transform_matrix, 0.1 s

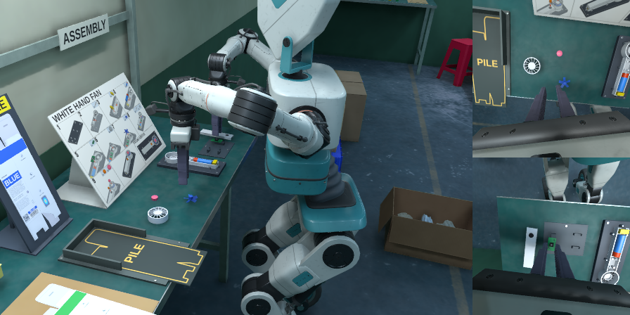R 310 -212 54, 0 0 -100, 32 95 0, 19. L 380 220 106, 0 0 -100, 0 -100 0, 26. Base. Camera 235 1311 755, 0 -88 -47, -100 -2 4
right matrix: -0.946 0.323 -0.001 0.310 0.323 0.946 -0.002 -0.212 0.000 -0.002 -1.000 0.054; gripper: 0.019
left matrix: 1.000 0.003 0.000 0.380 0.003 -1.000 0.001 0.220 0.000 -0.001 -1.000 0.106; gripper: 0.026
base: 0.000 0.000 0.000

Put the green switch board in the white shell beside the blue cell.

right matrix: -0.946 0.323 -0.001 0.310 0.323 0.946 -0.003 -0.212 0.000 -0.003 -1.000 0.050
